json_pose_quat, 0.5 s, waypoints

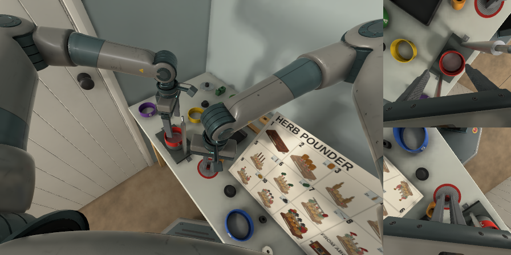R 373 -17 84, 1 1 -100, 4 100 1, 14. L 522 144 124, 0 0 -100, -100 5 0, 103. Base. Head 8 52. Camera 130 12 625, 61 9 -79, 14 -99 0
{"right": {"position": [0.373, -0.017, 0.084], "rotation": [0.005, 0.022, 1.000, 0.003], "gripper": 0.014}, "left": {"position": [0.522, 0.144, 0.124], "rotation": [0.000, -0.689, 0.725, -0.002], "gripper": 0.103}, "base": [0.000, 0.000, 0.000], "head": [0.141, 0.908]}

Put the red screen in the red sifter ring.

{"right": {"position": [0.487, -0.015, 0.124], "rotation": [0.003, 0.023, 1.000, 0.003], "gripper": 0.009}, "left": {"position": [0.649, 0.155, 0.144], "gripper": 0.106}}
